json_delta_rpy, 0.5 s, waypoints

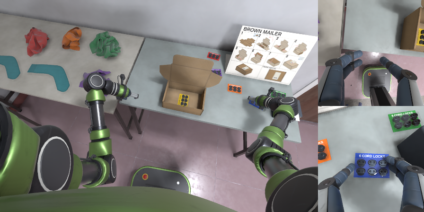R 661 -516 800, 49 -23 -84, -32 -95 8, 75, tips 0 -46 145, 12 42 147, -12 49 147. L 502 239 914, 34 -15 -93, -5 -99 14, 39, tips 0 29 145, 12 -28 147, -12 -27 146. Base. Camera 97 10 1642, 46 8 -89, 17 -99 0

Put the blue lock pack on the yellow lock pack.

{"right": {"position": {"x": -0.1, "y": 0.1, "z": 1.8}, "rotation": {"roll": -0.1, "pitch": 0.0, "yaw": 0.0}, "grip": 0.43, "thumb": {"thumb_x": 0.0, "thumb_y": 15.0, "thumb_z": -0.8}, "index": {"index_x": 0.0, "index_y": -9.8, "index_z": -0.5}, "middle": {"middle_x": 0.0, "middle_y": -18.5, "middle_z": -1.0}}, "left": {"position": {"x": -0.1, "y": -0.2, "z": 0.1}, "thumb": {"thumb_x": 0.0, "thumb_y": -0.1, "thumb_z": 0.0}, "index": {"index_x": 0.0, "index_y": 0.4, "index_z": -0.1}, "middle": {"middle_x": 0.0, "middle_y": 0.5, "middle_z": -0.1}}}
